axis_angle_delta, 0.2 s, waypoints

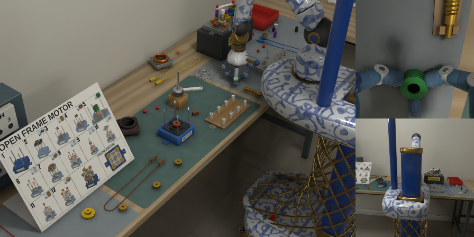R 386 4 9, 0 0 -100, 50 86 0, 29, tips 0 -24 132, 19 11 131, -19 11 131. Base. Camera -583 1631 1257, 49 -62 -61, -78 -62 0

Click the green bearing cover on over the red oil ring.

position: 0.0 0.0 1.2; gripper: 1.4; thumb: 0.0 0.9 -0.5; index: -1.2 -0.7 -0.8; middle: 1.2 -0.6 -0.7
base: 0.0 0.0 0.0
